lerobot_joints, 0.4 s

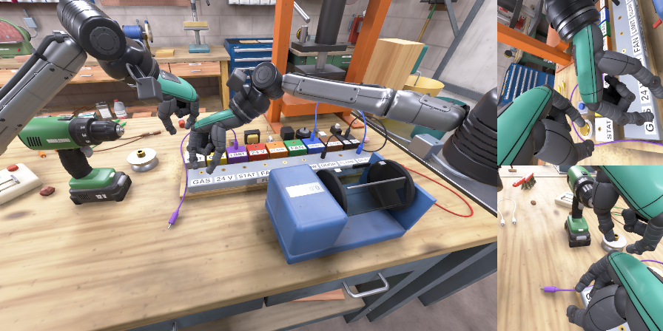R joints 103 27 -94 82 130 -56 -7, 482 71 131, -44 23 -87, 48 88 0, 10, tips 15 29 124, 15 65 125, 7 44 74, -10 40 66, -21 39 59. L joints 78 39 -46 105 62 -88 -4, 551 121 192, 24 22 -94, -64 77 2, 10, tips 15 -29 125, 16 -65 125, 6 -43 74, -10 -40 66, -22 -39 60. Torso joints 246. Base. Head -4 33. Camera 143 -6 408, 77 -5 -64, -6 -100 1
{"right_j1.pos": 103.3, "right_j2.pos": 26.5, "right_j3.pos": -94.0, "right_j4.pos": 82.0, "right_j5.pos": 129.6, "right_j6.pos": -56.3, "right_j7.pos": -6.7, "right_grip.pos": 11, "right_thumb_x.pos": 14.7, "right_thumb_y.pos": 29.0, "right_thumb_z.pos": 124.3, "right_index_x.pos": 15.4, "right_index_y.pos": 65.1, "right_index_z.pos": 125.2, "right_middle_x.pos": 6.5, "right_middle_y.pos": 43.7, "right_middle_z.pos": 73.8, "right_ring_x.pos": -9.9, "right_ring_y.pos": 40.0, "right_ring_z.pos": 65.9, "right_little_x.pos": -21.0, "right_little_y.pos": 39.3, "right_little_z.pos": 59.3, "left_j1.pos": 78.0, "left_j2.pos": 38.7, "left_j3.pos": -46.4, "left_j4.pos": 105.4, "left_j5.pos": 62.1, "left_j6.pos": -88.5, "left_j7.pos": -4.2, "left_grip.pos": 11, "left_thumb_x.pos": 15.4, "left_thumb_y.pos": -28.8, "left_thumb_z.pos": 124.6, "left_index_x.pos": 15.5, "left_index_y.pos": -64.5, "left_index_z.pos": 125.3, "left_middle_x.pos": 6.4, "left_middle_y.pos": -43.3, "left_middle_z.pos": 74.2, "left_ring_x.pos": -10.0, "left_ring_y.pos": -40.3, "left_ring_z.pos": 65.8, "left_little_x.pos": -21.6, "left_little_y.pos": -38.6, "left_little_z.pos": 59.6, "t1.pos": 246.0, "forward.pos": 0.0, "left.pos": 0.0, "turn_left.pos": 0.0, "pan.pos": -3.7, "tilt.pos": 32.6}

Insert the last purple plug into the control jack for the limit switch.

{"right_j1.pos": 95.7, "right_j2.pos": 11.2, "right_j3.pos": -93.1, "right_j4.pos": 64.0, "right_j5.pos": 130.8, "right_j6.pos": -60.4, "right_j7.pos": -19.9, "right_grip.pos": 11, "right_thumb_x.pos": 14.7, "right_thumb_y.pos": 29.1, "right_thumb_z.pos": 124.3, "right_index_x.pos": 15.4, "right_index_y.pos": 65.1, "right_index_z.pos": 125.2, "right_middle_x.pos": 6.4, "right_middle_y.pos": 43.6, "right_middle_z.pos": 73.7, "right_ring_x.pos": -10.0, "right_ring_y.pos": 39.9, "right_ring_z.pos": 65.8, "right_little_x.pos": -21.1, "right_little_y.pos": 39.4, "right_little_z.pos": 58.8, "left_j1.pos": 76.3, "left_j2.pos": 46.6, "left_j3.pos": -37.3, "left_j4.pos": 106.4, "left_j5.pos": 75.0, "left_j6.pos": -94.2, "left_j7.pos": 5.3, "left_grip.pos": 11, "left_thumb_x.pos": 16.0, "left_thumb_y.pos": -29.0, "left_thumb_z.pos": 124.6, "left_index_x.pos": 15.6, "left_index_y.pos": -64.2, "left_index_z.pos": 125.3, "left_middle_x.pos": 6.4, "left_middle_y.pos": -43.4, "left_middle_z.pos": 74.5, "left_ring_x.pos": -10.1, "left_ring_y.pos": -40.2, "left_ring_z.pos": 65.7, "left_little_x.pos": -21.3, "left_little_y.pos": -38.6, "left_little_z.pos": 59.5, "t1.pos": 246.2, "forward.pos": 0.0, "left.pos": -0.1, "turn_left.pos": 0.0, "pan.pos": -3.7, "tilt.pos": 32.6}
